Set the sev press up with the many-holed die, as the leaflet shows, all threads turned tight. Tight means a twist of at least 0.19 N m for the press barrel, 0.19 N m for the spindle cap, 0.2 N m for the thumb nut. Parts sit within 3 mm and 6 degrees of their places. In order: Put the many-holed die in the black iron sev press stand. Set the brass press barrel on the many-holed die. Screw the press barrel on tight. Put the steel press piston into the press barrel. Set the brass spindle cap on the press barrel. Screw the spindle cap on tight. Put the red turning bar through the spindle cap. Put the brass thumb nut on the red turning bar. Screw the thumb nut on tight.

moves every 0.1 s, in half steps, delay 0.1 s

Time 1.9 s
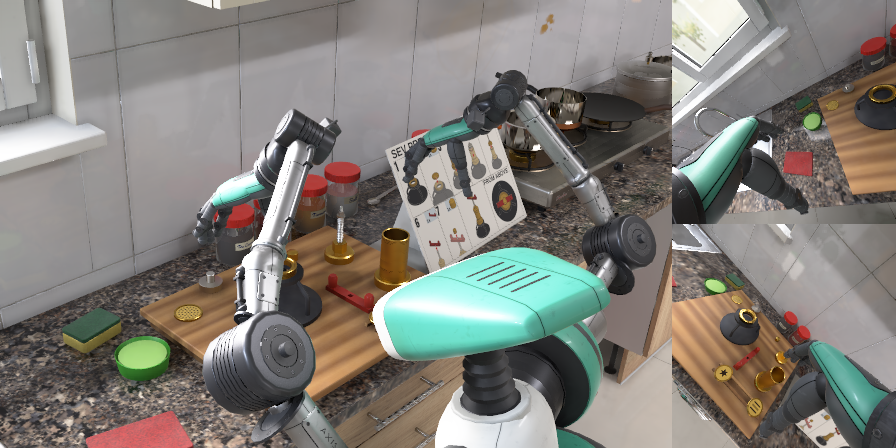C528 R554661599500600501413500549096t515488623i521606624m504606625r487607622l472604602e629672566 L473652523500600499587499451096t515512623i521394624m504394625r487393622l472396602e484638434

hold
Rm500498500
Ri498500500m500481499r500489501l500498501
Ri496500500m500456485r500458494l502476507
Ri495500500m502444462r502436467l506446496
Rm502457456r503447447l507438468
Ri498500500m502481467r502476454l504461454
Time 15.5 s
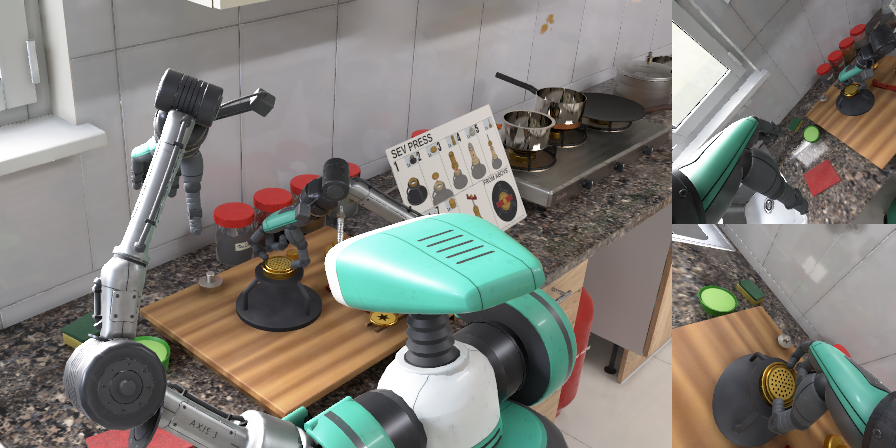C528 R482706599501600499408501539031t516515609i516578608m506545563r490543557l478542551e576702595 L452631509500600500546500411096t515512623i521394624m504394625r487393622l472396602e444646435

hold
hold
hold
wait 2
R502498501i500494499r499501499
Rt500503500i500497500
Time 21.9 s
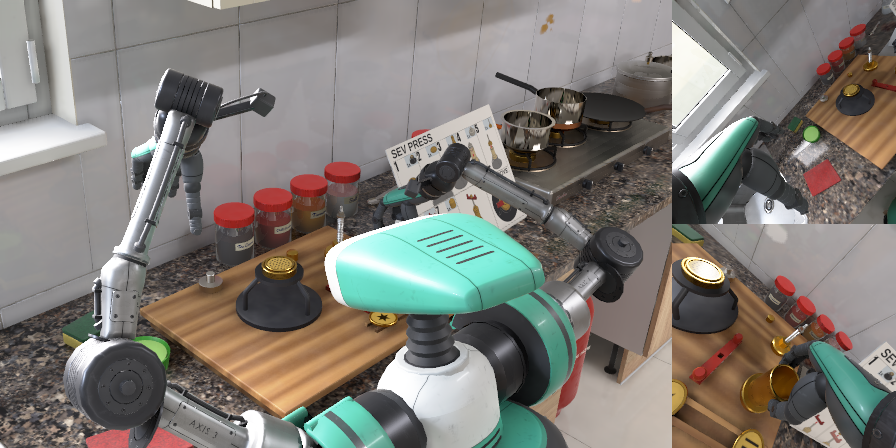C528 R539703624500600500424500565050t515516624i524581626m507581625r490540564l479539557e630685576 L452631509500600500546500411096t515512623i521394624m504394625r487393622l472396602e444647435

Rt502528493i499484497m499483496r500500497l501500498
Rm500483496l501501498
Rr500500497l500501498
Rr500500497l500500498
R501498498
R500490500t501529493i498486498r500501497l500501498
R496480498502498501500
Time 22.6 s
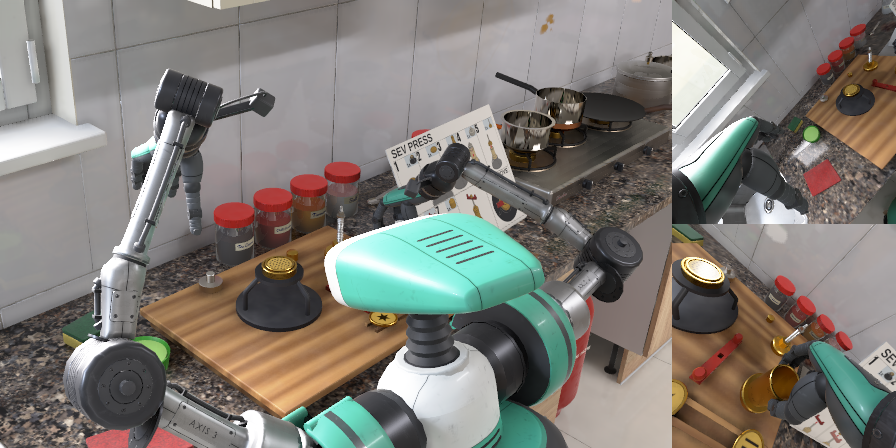C528 R539703624500600500424501565049t516516624i524580625m506580625r490540559l479540553e630685576 L452631509500600500546500411096t515512623i521394624m504394625r487393622l472396602e444647435

R486466497502492501500
R471454495500484500500
R450446491500470500500r499501499l500501499e419542558
R432446486500458500500e400536559
R418446479500446500500e381522556
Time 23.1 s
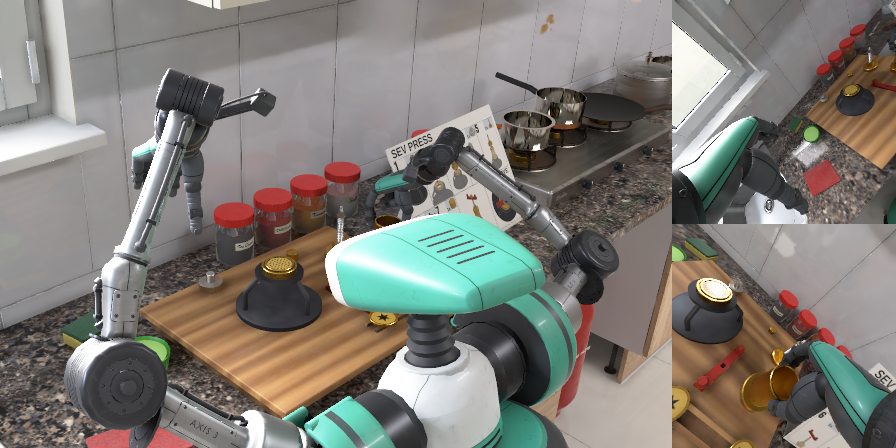C528 R533694623500600500416500554049t515516624i523580625m506580625r490541557l479541552e620692585 L452631509500600500546500411096t515512623i521394624m504394625r487393622l472396602e444647435

R411446470500438500500e375508546
R413448464500434500500e378492532
R419450461500432500500
R424452456499432502500
R427458454499432502500e409458501
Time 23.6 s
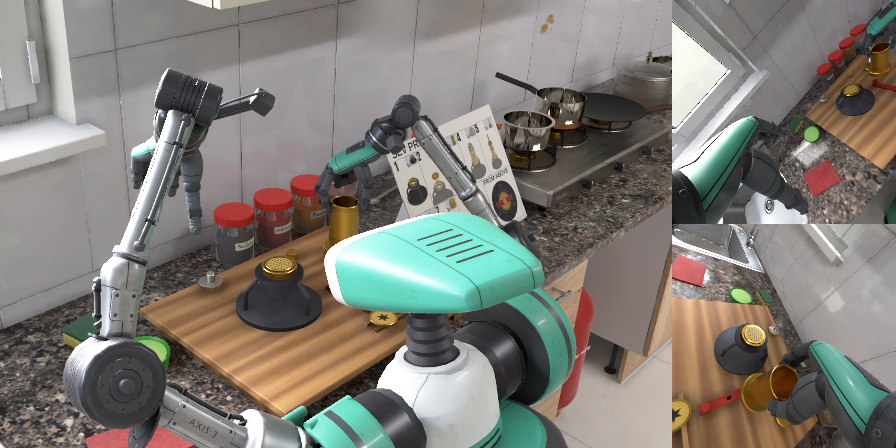C528 R511680616501600500400501500049t515516624i523580625m506580625r490542556l478542551e587692596 L452631509500600500546500411096t515512623i521394624m504394625r487393622l472396602e444646435

R430460453502432501500e418446492
R433464452502434501500e424438484
R436474454499438502500e427440479
R440486459499444502500e430454474
R447502467499454502500e441470475
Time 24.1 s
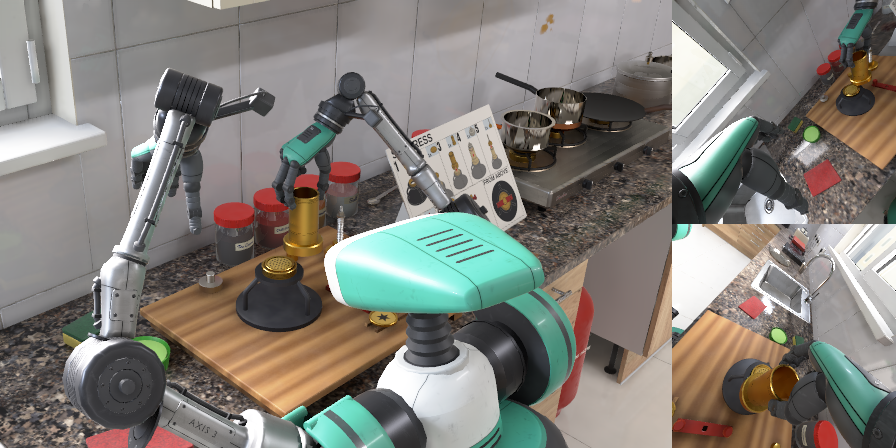C528 R492671604501600500419500441049t515516624i523580625m506580625r490542556l478542551e564678593 L452631509500600500546500411096t515512623i521394624m504394625r487393622l472396602e444646435

R456512476501466503500e456482481
R474520486502480501500
R489518492500490500500
R499512497500496500500
hold
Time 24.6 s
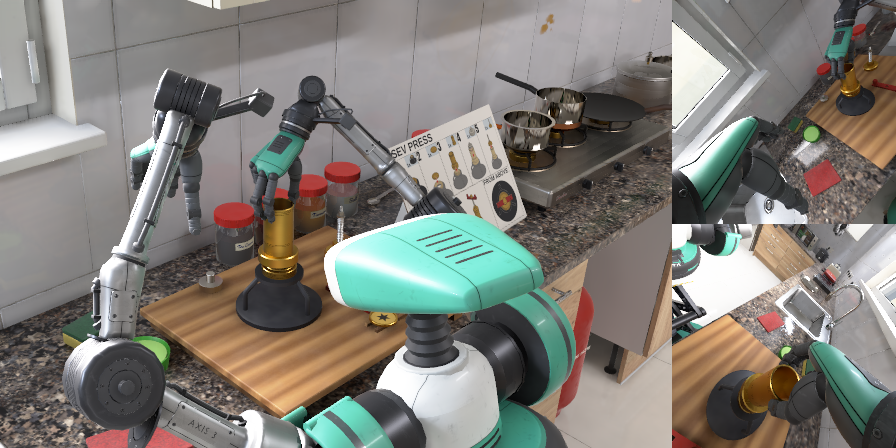C528 R482675598500600500438500421049t515516624i523580625m506580625r490542556l478542551e554675589 L452631509501600500546500411096t515512623i521394624m504394625r487393622l472396602e444647435

hold
hold
hold
R500498500
R501500503
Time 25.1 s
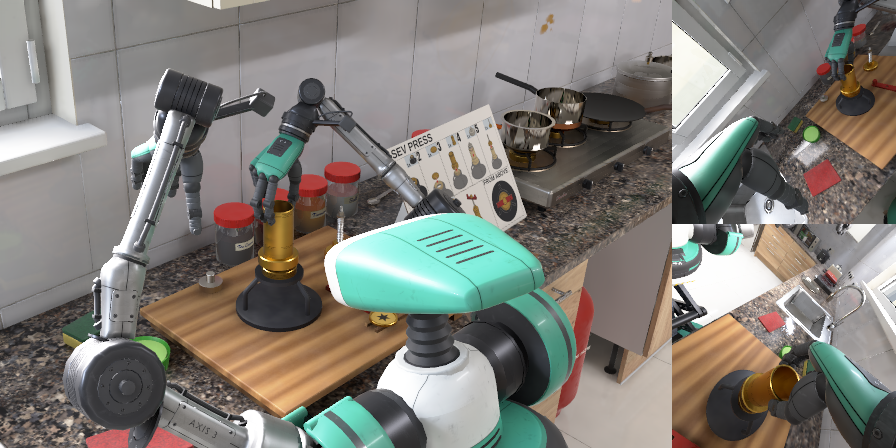C528 R482676598500600500439500421049t515516624i523580625m506580625r490542556l478542551e554675590 L452631509500600500546500411096t515512623i521394624m504394625r487393622l472396602e444647435

R502502505502500501500
R503504506
R503504504
R503504499
R501504498
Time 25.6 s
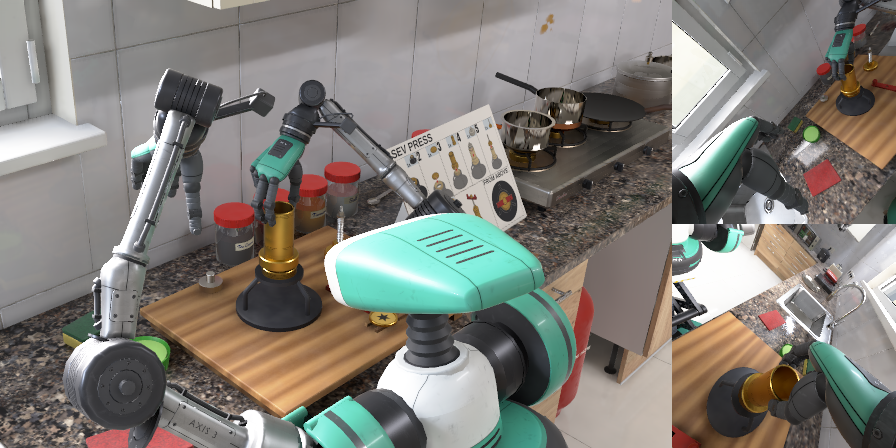C528 R482677599500600501439501421049t515516624i523580625m506580625r490542556l478542551e554676590 L452631509500600500546500411096t515512623i521394624m504394625r487393622l472396602e444647435

R501504498
R501506498
R501504498
R500502500
R499502502
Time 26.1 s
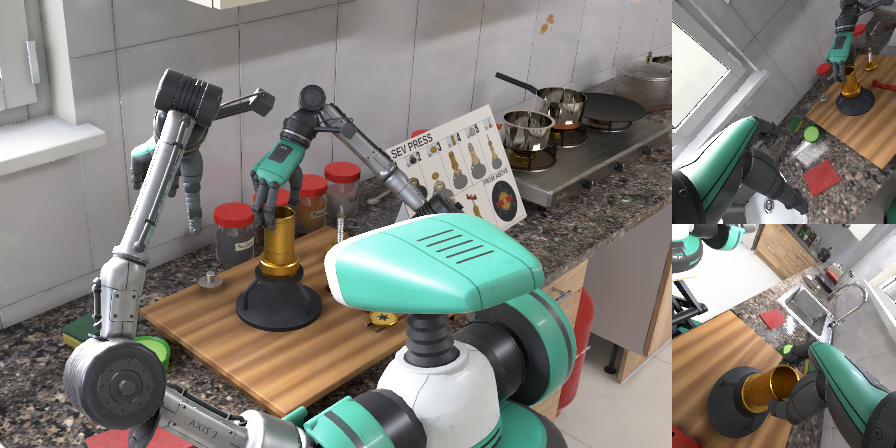C528 R482679599500600501439501421049t516516624i524580625m506581625r490542556l478542551e555678591 L452631509500600500546500411096t515512623i521394624m504394625r487393622l472396602e444647435

hold
R499502502
hold
hold
R499502502500516500500
R499502502500536500500
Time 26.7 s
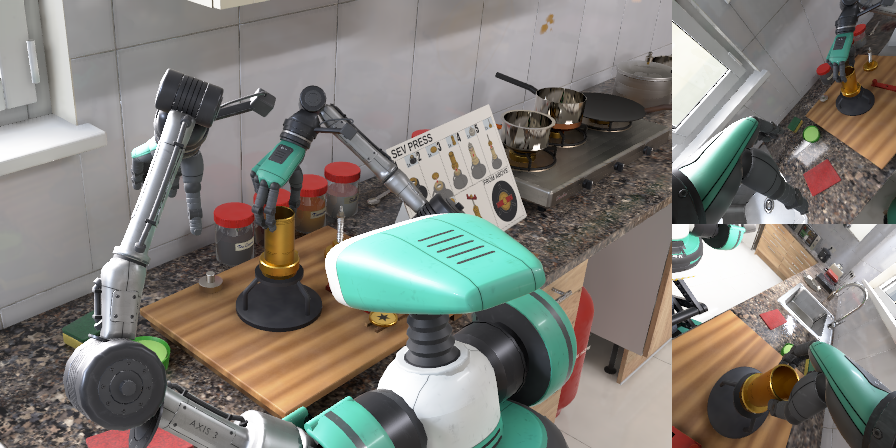C528 R482679599500600501438501422049t516516624i524580625m506580625r490542556l478542551e555678591 L452631509500600500546500411096t515512623i521394624m504394625r487393622l472396602e444647435

R501502503500560500500
R501502503500578500500
R501502503500590500500e567508516
R501500503500596500500
R501500503500598500500
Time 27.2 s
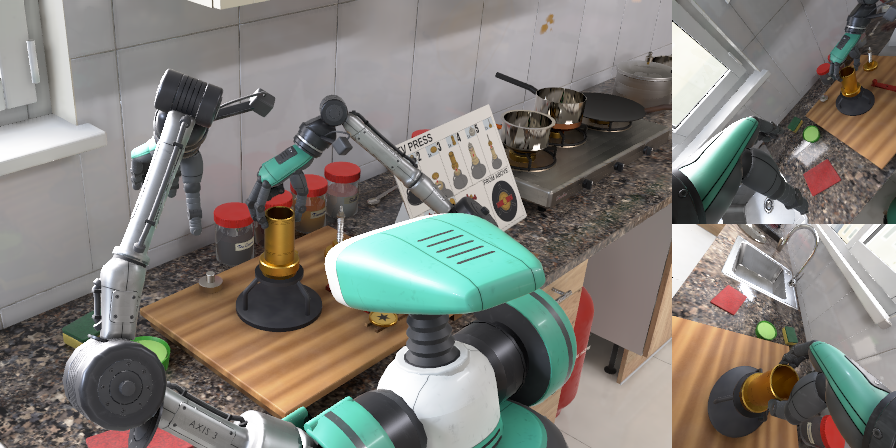C528 R482680599501600501403501475049t516516624i524580625m506581625r490542556l478542551e568681595 L452631509500600500546500411096t515512623i521394624m504394625r487393622l472396602e444647435

R501500503500598500500e531484501
R502500501500598500500
R502500501500598500500
R502500501500594500500
R502500501501586498500e470466488
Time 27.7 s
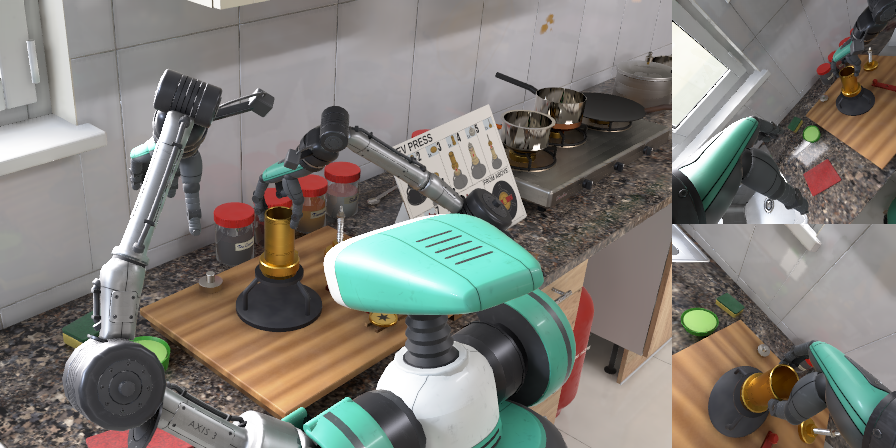C528 R482680598501600500420501560049t516516624i524580625m506580625r490542556l478542551e573677595 L452631509501600500546500411096t515512623i521394624m504394625r487393622l472396602e444647435

R502500501501568498500
R503500499501546498500
R504500500500524500500e491486495
R504500502500508500500
hold
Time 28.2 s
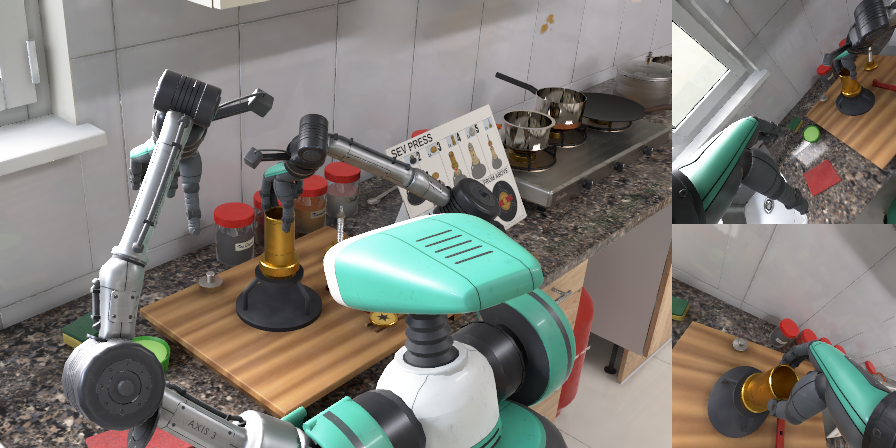C528 R482680598501600500455501589049t516516624i524580625m506580625r490542556l478542551e567671592 L452631509501600500546500411096t515512623i521394624m504394625r487393622l472396602e444647435

hold
R502498501500500500500
hold
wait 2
R504498500500502500500t500525495i499488499m500487497r500501499
R504502500500500500500t500511499i499495500m500494499e506490497
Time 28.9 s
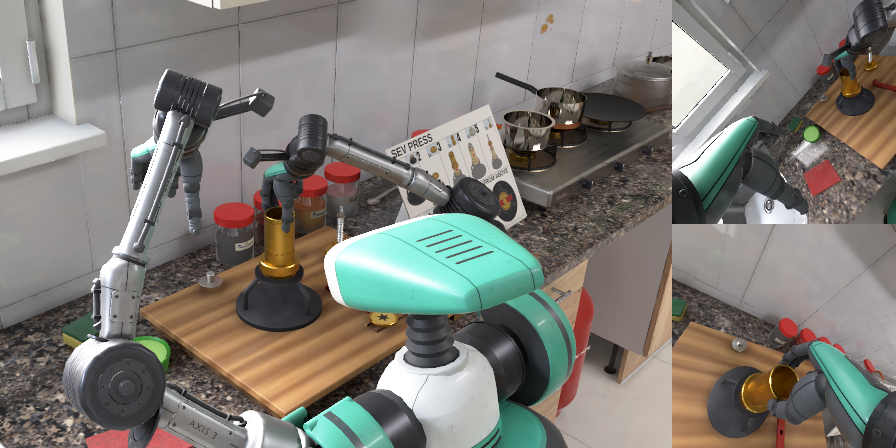C528 R482680598501600500456500590049t516516624i524580625m506580625r490542556l478542551e567670592 L452631509500600500546500411096t515512623i521394624m504394625r487393622l472396602e444647435

R501500503500480500500t500499500i500501500m499500500r500499500e522490501
R500498504499454502500t500499500m500501500r500499500
R499498502499424502500t499499500i500502500m500502500
R499500502499402502500t499499500i500502500m500503500
R500500500499388502500t499498500i500504500m500504500e533532511
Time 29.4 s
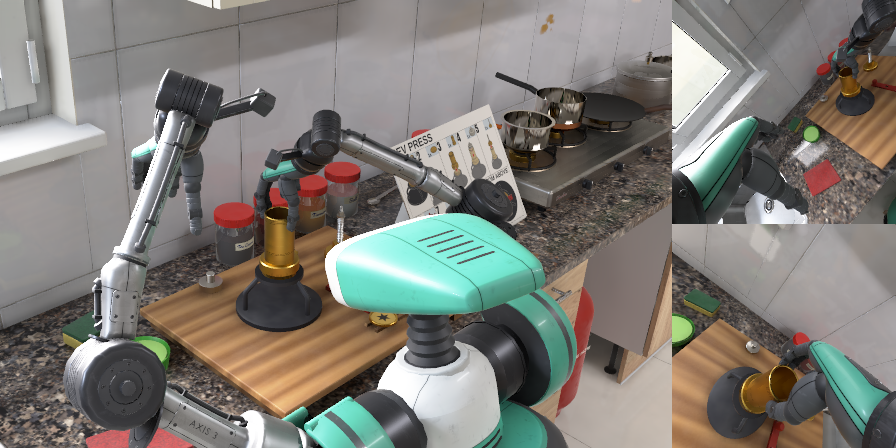C528 R482680598501600500425501566054t517512625i524582626m506582625r490541556l478542551e573671593 L452631509500600500546500411096t515512623i521394624m504394625r487393622l472396602e444647435

R502500501499382502500i500502500m500502500
R501498498499380502500t499499499i500499500m500499500
R501500498498380504500t499498500i500498500r500499502l500499503
R501500498496386503500t499499500i500499500r500499506
R501500498497394501500t499503500i500498500m500497500r500499510l501497508
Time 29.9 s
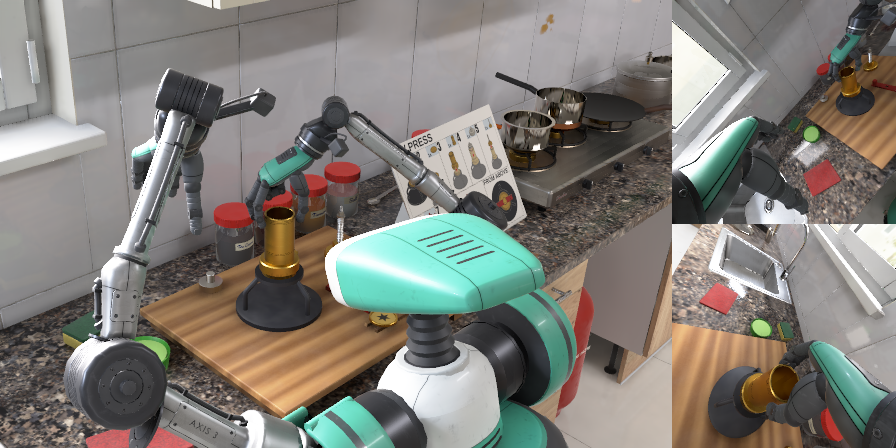C528 R482680599501600501406501465058t516510624i524583626m506583625r490541557l478541552e572679595 L452631509500600500546500411096t515512623i521394624m504394625r487393622l472396602e444647435

R499500497499416502500t499505500i500495500m500495500
R499500497499446502500t500505500m500495500e458482484
R501498498500490500500t500499500i500495500m500498500
R502498501500532500500t500503500i500499500
R502498501500570500500t500510499i499497499m500496499r500500498l500501499
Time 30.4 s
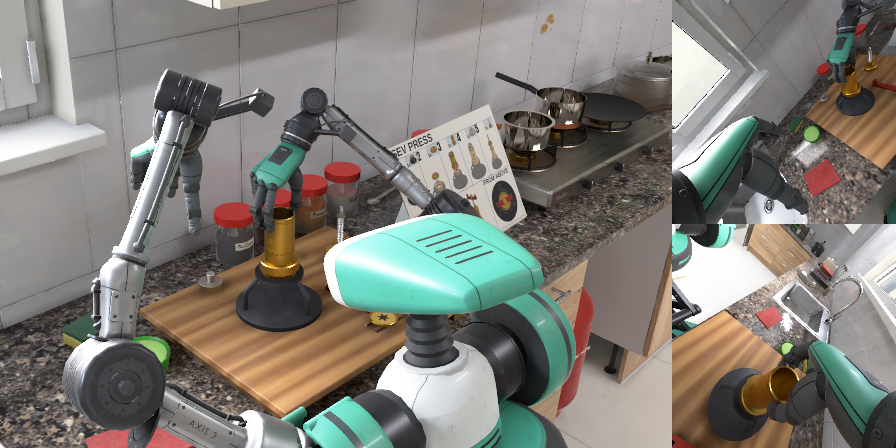C528 R482680598500600500432500427053t515511624i524579626m506580626r490540566l479539559e559677592 L452631509500600500546500411096t515512623i521394624m504394625r487393622l472396602e444647435

R499498502500596500500t501517498i499494499m500493498r500500497l501500497
R499498502500610500500t502517498i499492499m500492498
R499498502502616501500t501517498i499491499m500490498r500500497l501500497
R499498502502618501500t501516498r500500497l501500497e539474499
R499498502500618500500
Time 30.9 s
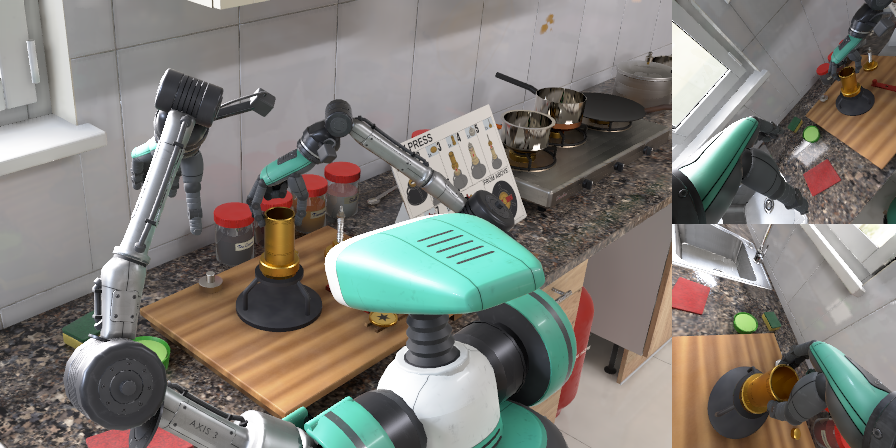C528 R482680598501600500401501511050t516514624i524579625m506579625r490540563l479539556e575678595 L452631509500600500546500411096t515512623i521394624m504394625r487393622l472396602e444647435

R499498502500614500500m500491498r500500497l500500498
R499498502502604501500
R500496500502582501500r500501497l500501498
R500496500500554500500t500513499i499494500m500494499r500500498e470476488
R500496500500510500500t500504500i500498500m500498500r500500501l501500500
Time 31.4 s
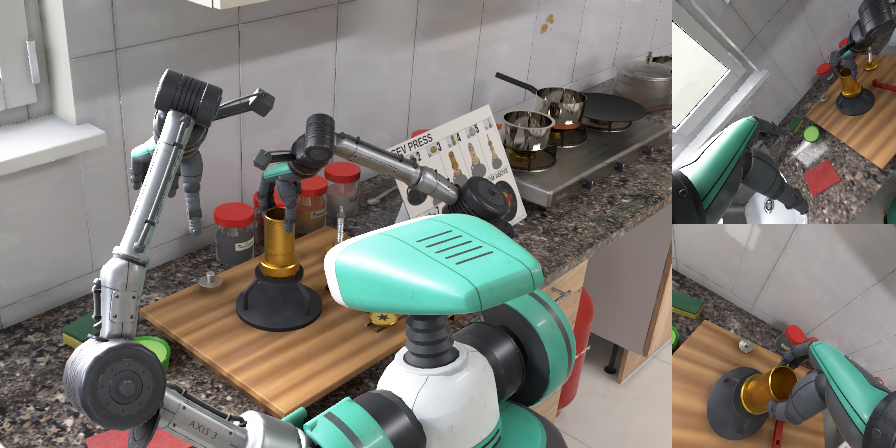C528 R482680599500600500448500585050t516513624i524578625m506579625r490540559l479540553e571670593 L452631509500600500546500411096t515512623i521394624m504394625r487393622l472396602e444647436

R502496501500468500500t501500500i500501500m500501500l500499501
R502498501500432500500t500499500i500502500m500502500
R501498498500406500500t499499500i500502500m500502500
R501500498500390500500t499498500i500503500m500503500e528532511
R501502498497382501500
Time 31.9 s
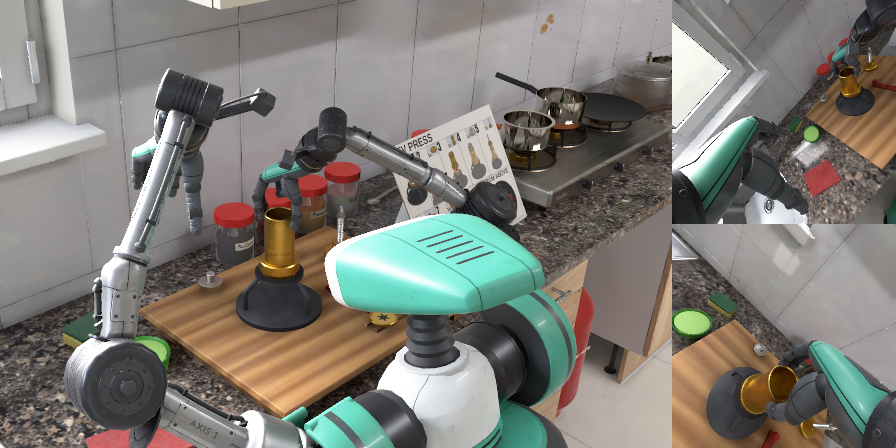C528 R482680599501600500413501550055t516511625i524581626m506581626r490540560l479539554e575673594 L452631509500600500546500411096t515512623i521394624m504394625r487393622l472396602e444647436

R501500498497380501500i500502500l501500501
R501500498498382504500r500500502l500500503
R501502498498386504500t499501500r500501504e438504494
R501502498497394501500t499503500i499497500m500497500r500500505l500500505
R502500496497418501500t499505500i499495500m500495500
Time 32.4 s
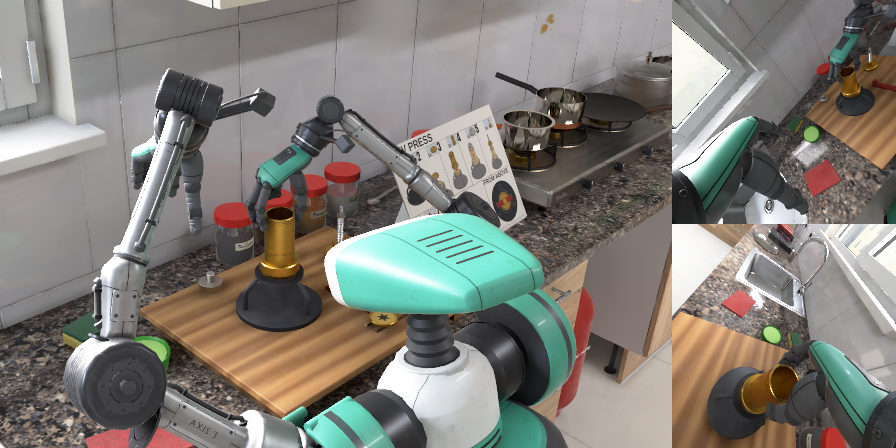C528 R482680599500600500415500447058t516510625i524583626m506583626r490540563l479539556e568679594 L452631509500600500546500411096t515512623i521394624m504394625r487393622l472396602e444647435

R501500498500446500500m500495500
R500498500500490500500t500499500i500495500m500495500
R500498500500532500500t500505499i500498499m500497499
R502500501501568498500t500512498i500496499m500496498r500501498l500501498e561510517
R501498503501594498500t501518498i499494499m500494498r500500497l501500497
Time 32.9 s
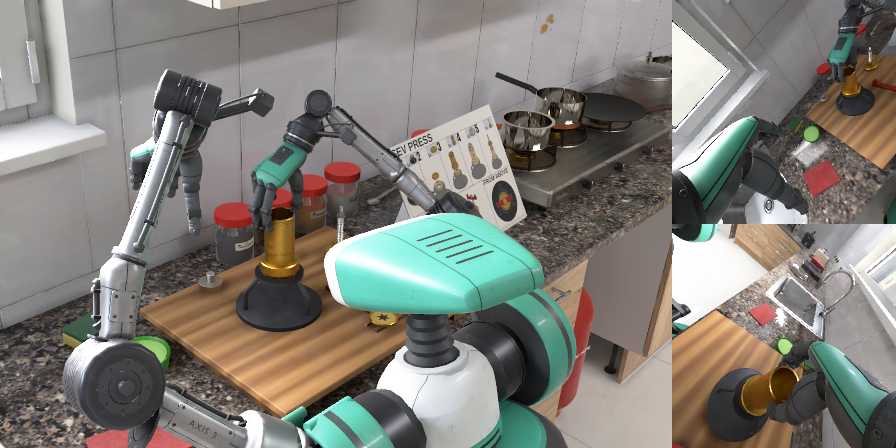C528 R482680598500600500424500436052t515512624i524578625m506579626r490540566l479539559e561678593 L452631509501600500546500411096t515512623i521394624m504394625r487393622l472396602e444647435

R499498502500610500500t501516498m500492498
R499498502502618501500t501516498i499491499m500490498r500500497l501501497e563484505
R499498502502618501500r500500497l501500497
R499498502502618501500
R499498502500614500500r500500497l500500498
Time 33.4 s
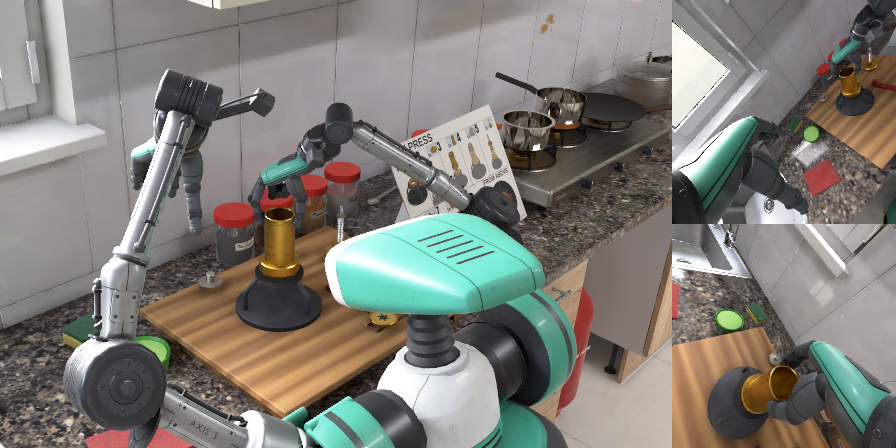C528 R482680598501600500405501532050t516514624i524578625m507579625r491540561l480539555e577676595 L452631509500600500546500411096t515512623i521394624m504394625r487393622l472396602e444647435

R499496502500604500500e465460485
R500496500502582501500
R500496500502558501500r499501498l500501498
R502496501500530500500
hold
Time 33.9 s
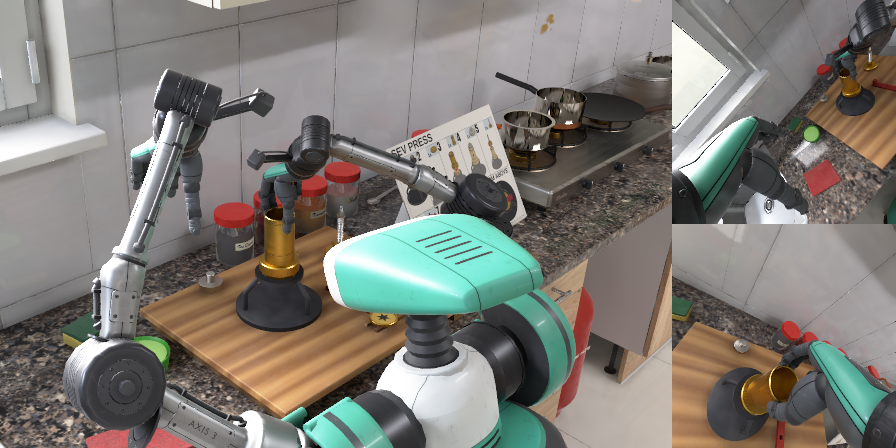C528 R482680599500600500454500589050t515513624i524578625m507579625r490541558l479540552e570668592 L452631509500600500546500411096t515512623i521394624m504394625r487393622l472396602e444647436

Rr500501499l500501499
hold
R502496501500500500500t500513499i499494500m499494499
R502496501500502500500t500504500i500498500m500498500
Rt500499500i500501500m500501500r500499500l500499501
R501498498500482500500t500499500m500501500
R501498498500454500500t500499500i500502500m500502500
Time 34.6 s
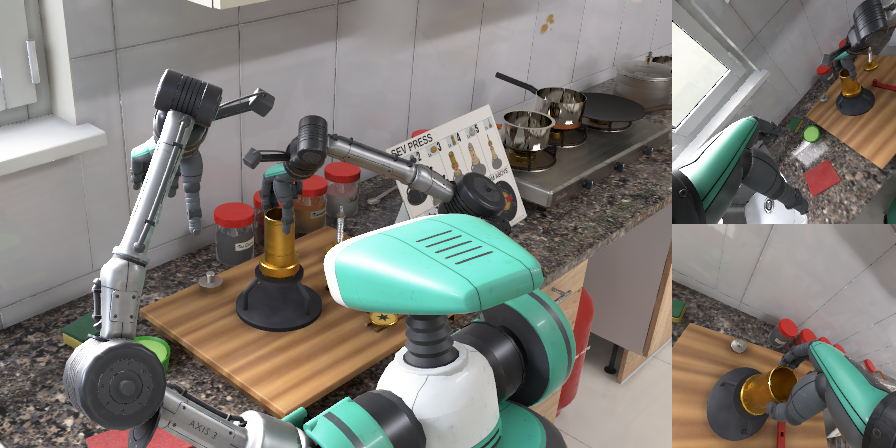C528 R482680599500600500456500590052t516512625i524578625m507579626r490541557l478541551e569668592 L452631509500600500546500411096t515512623i521394624m504394625r487393622l472396602e444647436

R501500498500426500500t500498500i500503500m500503500e539524512
R501502498498404499500
R501502498498390499500i500502500r500500501
R500502500499384502500t499500500r500500504l501499502
R500500500498382504500t499501500r500499504l501499505e486522504
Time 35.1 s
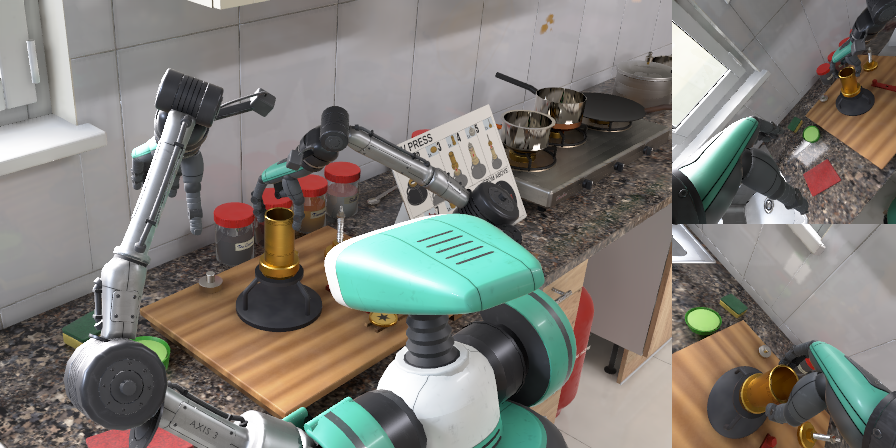C528 R482680598502600500408501540058t516509625i524582625m507583625r490541557l478540552e576674594 L452631509500600500546500411096t515512623i521394624m504394625r487393622l472396602e444647436

R501500498497382501500r500500506
R501500498497386501500i499501500
R501504498497394501500t500503500i499497500m500497500r500500505l500500504
R501500498499418502500t500505500i500495500m500495500
R501500498499446502500i500495500m500495500
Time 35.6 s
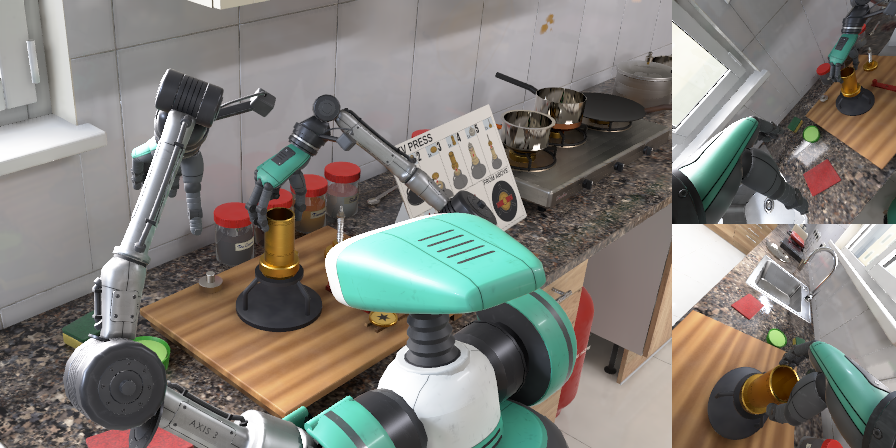C528 R482680599500600500420500440057t515511625i524582625m507582625r490540564l479539557e564678593 L452631509500600500546500411096t515512623i521394624m504394625r487393622l472396602e444647435

R501498498500490500500t500500499i500499500m500499500
R501498498501532498500t499506499i500498499m500498499r500500499l500500499
R500498500501568498500t500513499i499496500m500495499r500500497l500500497e559508516
R499500502500594500500t502518498i499493499m499493498l501500497
R499498502500610500500t502516498m499493498r500500497e576496511
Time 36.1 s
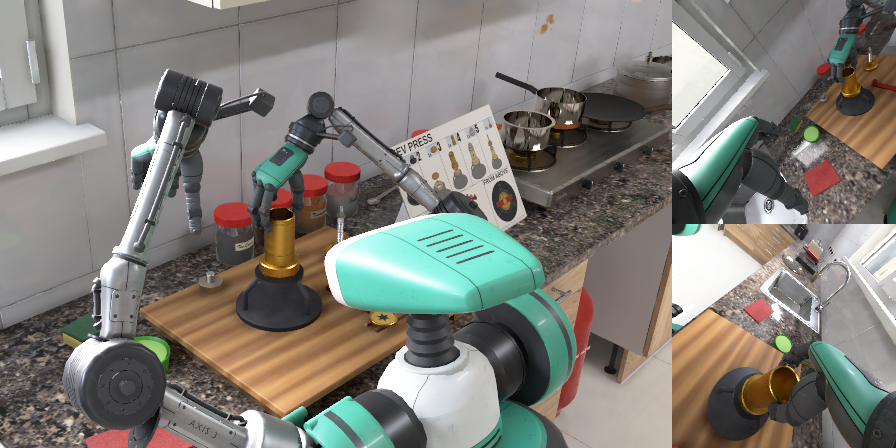C528 R482680598501600500418501442052t514513624i524579625m507580625r490540565l479539559e565678593 L452631509500600500546500411096t515512623i521394624m504394625r487393622l472396602e444646435

R500498500500616500500t502517498i499491499m500490498r500500497l501501498
R500498500500618500500t501516498r500500497l501500498
R497498501502616501500r500500497l500500498e513464493
R498498499502612501500m500491498r500500497l500500498
R500498500500604500500
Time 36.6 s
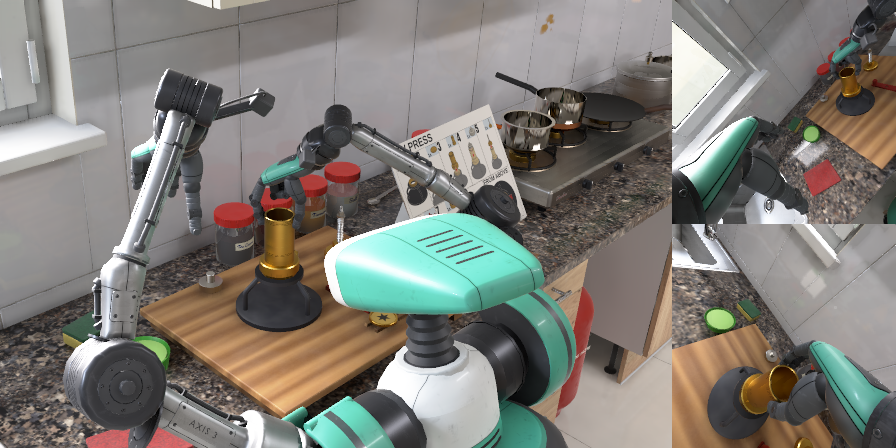C528 R482681599501600500410501543050t515513624i524578625m507579625r491540561l479540555e577674594 L452631509500600500546500411096t515512623i521394624m504394625r487393622l472396602e444647435

R500498500500582500500t502517498r500501497l500501498
R500498500500554500500t501513499i499494500m500494499r500501499
R500498500500512500500t500505500i500498500m500498500r500500501l501500500
R500498500500470500500t500499500i500501500m500501500l500499501
R501498498500432500500i500502500m500501500e535520510
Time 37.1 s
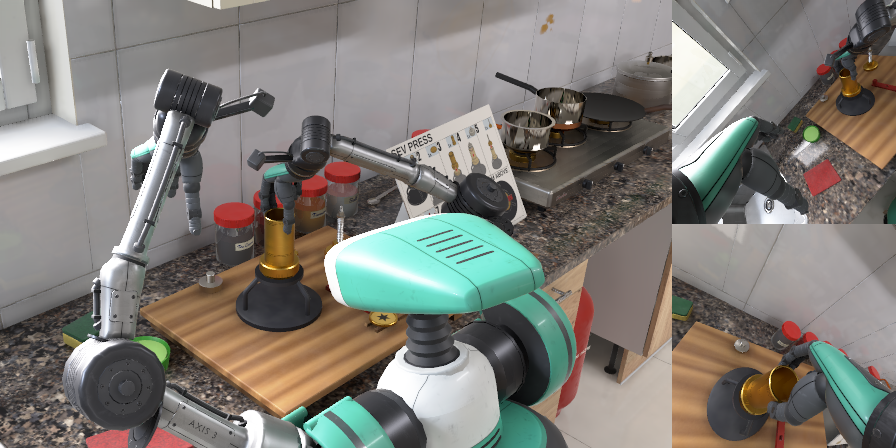C528 R482681599500600500450500586051t515513624i524578626m507579625r491540558l479540553e571668592 L452631509500600500546500411096t515512623i521394624m504394625r487393622l472396602e444646435

R501500498498406499500t500499500i500502500m500502500
R501500498498390499500t500498500i500503500m500503500
R502500501499384502500
R502500501499382502500i500502500l500500501e484524505
R501500498497382501500t499500500r500500502l500500503
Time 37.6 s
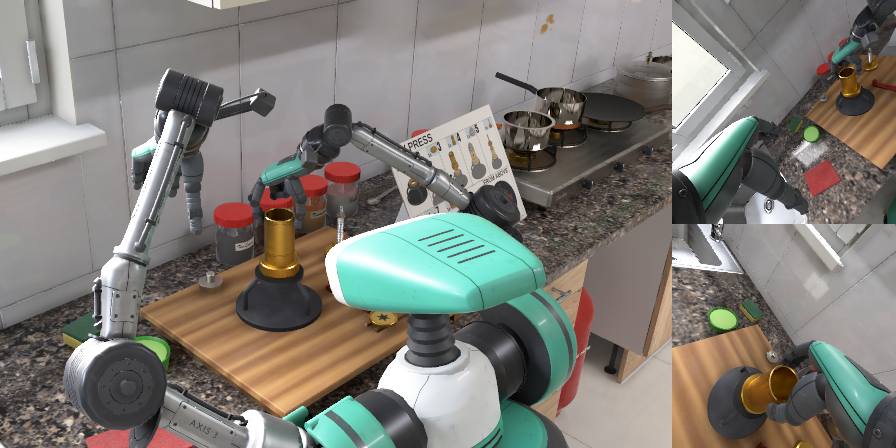C528 R482680599501600500402501519057t515510625i524582626m506583626r491540560l479539554e577676595 L452631509500600500546500411096t515512623i521394624m504394625r487393622l472396602e444646435

R501500498497386501500t500501500r499501503
R501500498497394501500t500503500i500497500m500497500r499500506l500500505
R501500498497416501500t500505500i500495500m500495500
R501500498497446501500t500505500m500495500
R501500498500490500500t500499500i500495500m500495500e497492496
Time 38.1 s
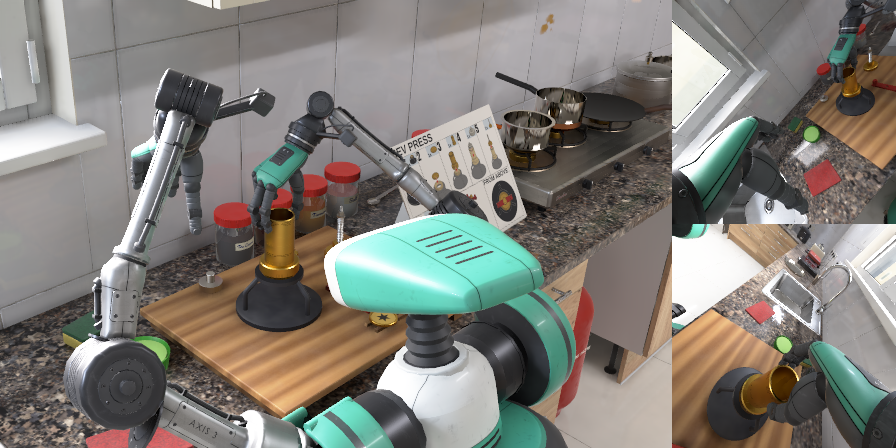C528 R482680599500600500429500429054t515512625i524580626m506581626r490540565l478539559e561677592 L452631509500600500546500411096t515512623i521394624m504394625r487393622l472396602e444647436

R501500498501532498500t500505499i499498499m500498499l501500500
R500500500501568498500t500512499i499496499m500496499r500501498l501500498
R499500502500594500500t501519498i499494499m500494498r500500497
R499498502500610500500t501517498m499493498l501500497
R499498502500616500500t501517498i499492499m499491498r500500497
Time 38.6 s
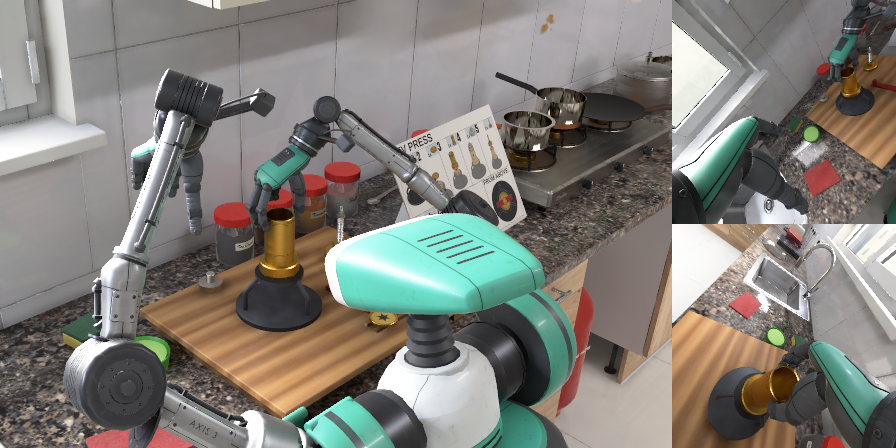C528 R482681598501600500409501459051t515513624i524578625m507579625r490540564l479539558e569678594 L452631509500600500546500411096t515512623i521394624m504394625r487393622l472396602e444647435

R499498502502618501500i499491499r500500497l501500498e538474498
R499498502502618501500l500500498
R499498502500612500500r500500497l500500498
R499498502500604500500e466462486
R500498500502582501500r500501497l500501498
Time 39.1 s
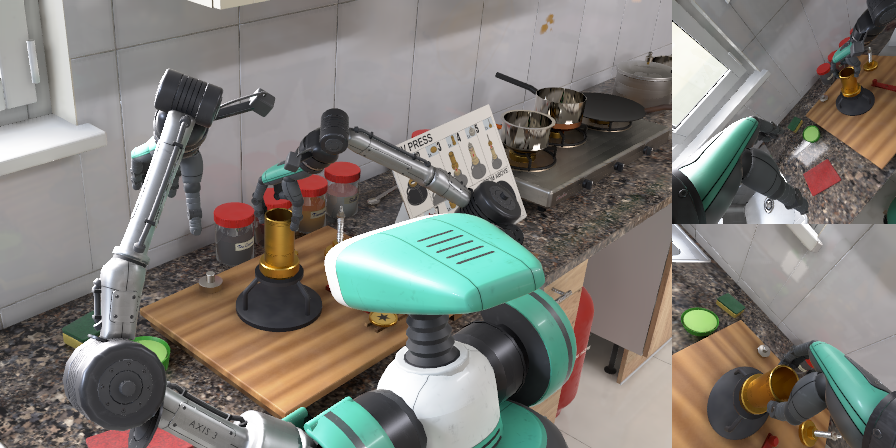C528 R482681599501600500420501560050t515514624i524578625m506579625r490540561l479539555e576672594 L452631509500600500546500411096t515512623i521394624m504394625r487393622l472396602e444647435

R500498500502554501500t500513499i499494500m500494499
R500498500500512500500t500504500i500498500m500498500r500500501l501500500
R500498500500470500500t501500500i500501500m500501500l500499501
R502498501500430500500t500499500i500502500m500501500
R503498499500404500500t500499500i500502500m500502500e540528515
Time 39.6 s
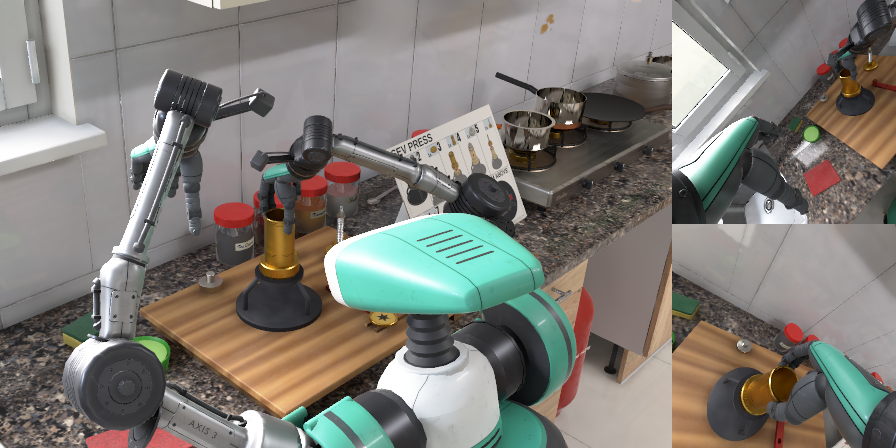C528 R482681599500600500443500582052t516512625i524578626m506579626r490540559l479540554e572669592 L452631509500600500546500411096t515512623i521394624m504394625r487393622l472396602e444646435

R503500499498390499500t499498500i500502500m500503500
R501500498497384501500i500502500
R500500500499382502500
R501500498499382502500i500502500r500500501l501500501e462516500
R501502498497386501500t499500500i500501500r500500502l501500502
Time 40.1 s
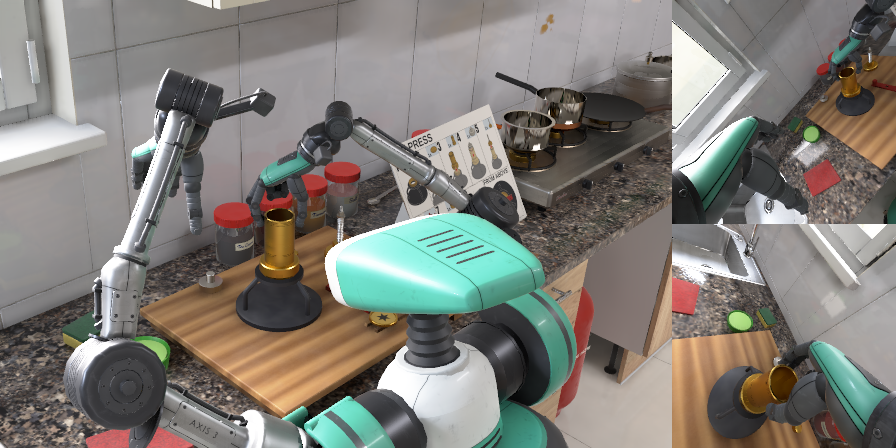C528 R482681599501600501400501497057t516510625i524582626m506583625r490540560l478539554e576677595 L452631509500600500546500411096t515512623i521394624m504394625r487393622l472396602e444647435

R501500498497394501500t499503500i500497500m500497500r500500506l501500505
R499500497497418501500t499504500i500495500m500495500
R501500498499444502500t500505500i500495500m500495500
R501500498500470500500t500499500i500495500m500495500
Rt500505499i499497499m500498499
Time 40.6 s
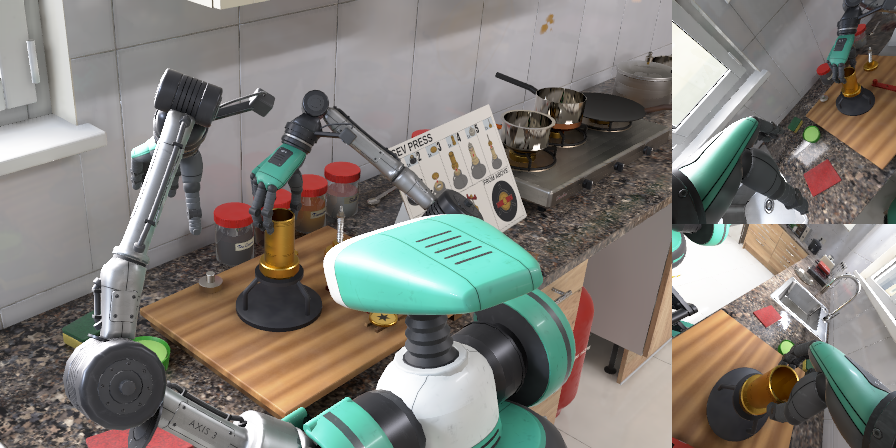C528 R482681599499600500435500424053t515511625i524579626m506579626r490540566l479539559e559677592 L452631509500600500546500411096t515512623i521394624m504394625r487393622l472396602e444647436

Rt500512499i499495499m500496499r500500497l500500498
Rt501518498i499494499m500495498
Rr500500497l501500497
Rt501517498i499491499m500492498r500500497
R501498498500510500500r500500497l501501498
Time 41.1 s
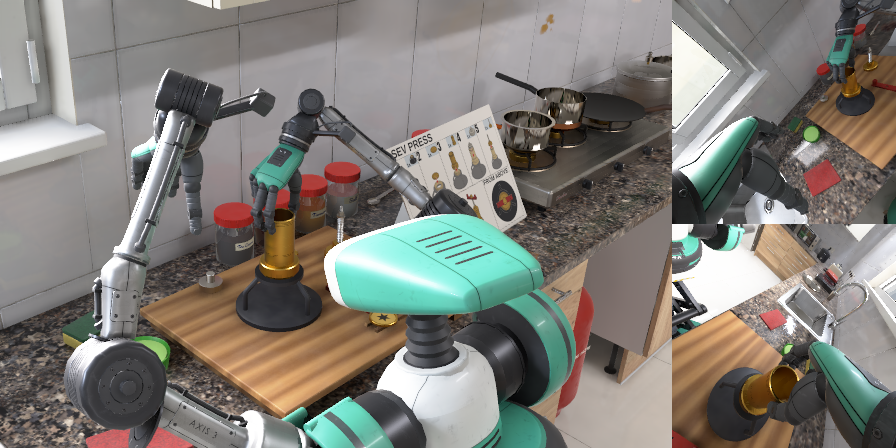C528 R482681599500600500439500421051t515513624i524579625m506579625r490540563l479539557e558676591 L452631509500600500546500411096t515512623i521394624m504394625r487393622l472396602e444647436

R503498499500528500500r500500497l500500498
R502498501500556500500r500500497l500500498e555504516
R502498501500584500500
R502498501500604500500t502517498r500501497l500501498
R499498502500614500500
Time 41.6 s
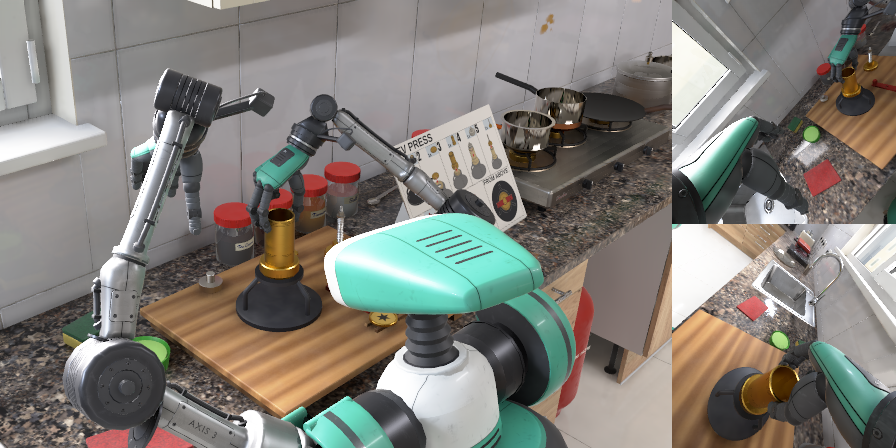C528 R482681598501600500413501450050t514513624i524578625m506578625r490540559l479540554e568677594 L452631509500600500546500411096t515512623i521394624m504394625r487393622l472396602e444647435

R499496502502616501500e546478500
R500496500502618501500r499501499l500501498
R500498500502616501500
R500498500500612500500e475458487
R500496500500594500500r500502499
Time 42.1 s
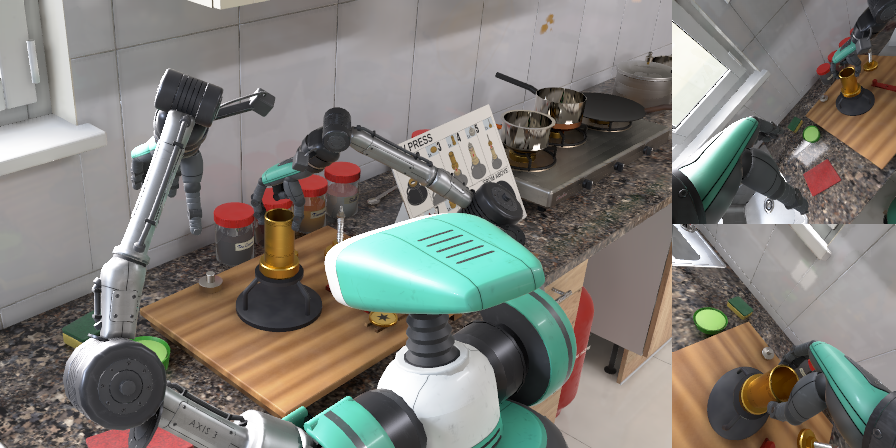C528 R482681599500600500415500552050t515513625i524578625m506578625r490541557l478541551e577673594 L452631509500600500546500411096t515512623i521394624m504394625r487393622l472396602e444647435

R500496500501570498500
Rt501508499i500495499m500496499r500501500
R501496498500490500500t500501500i500501500m500499500r500499501
R501496498500448500500t500499500m500501500
R501496498500416500500t500499500i500502500m500502500r500499500
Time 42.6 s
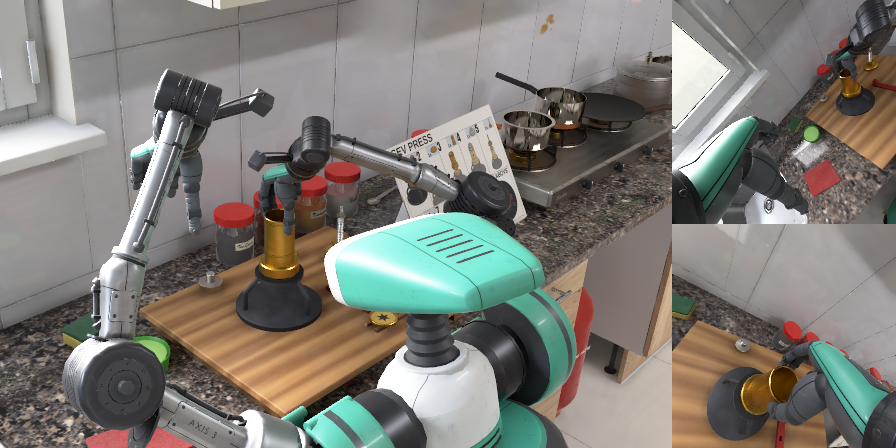C528 R482681599500600500447500585051t515512625i524579625m506578625r490542557l478541551e572667592 L452631509501600500546500411096t515512623i521394624m504394625r487393622l472396602e444646435

R503498499500398500500t500498500i500502500m500502500e536532513
R503500499500388500500i500502500m500502500
R500502500499382502500
R500502500497382501500i500501500
R501502498497384501500r500499502l500499503e445512497
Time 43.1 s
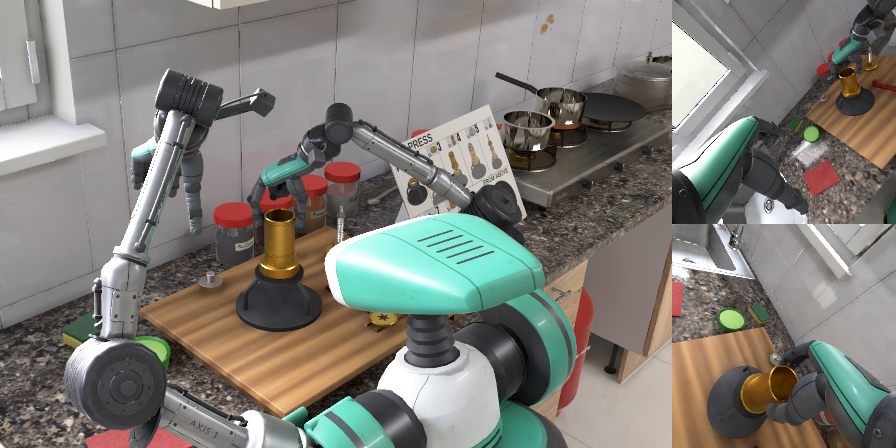C528 R482681599501600501400501508057t515510625i524582625m506582625r490541557l478541551e577676595 L452631509500600500546500411096t515512623i521394624m504394625r487393622l472396602e444647435

R501500498497388501500t500501500i500501500r500499506
R501500498499406502500t500505500i500495500m501495500r500499509l501498508
R501502498499430502500
Rt500505500i500495500
R503500499501510498500t500502500i500499500m500499500
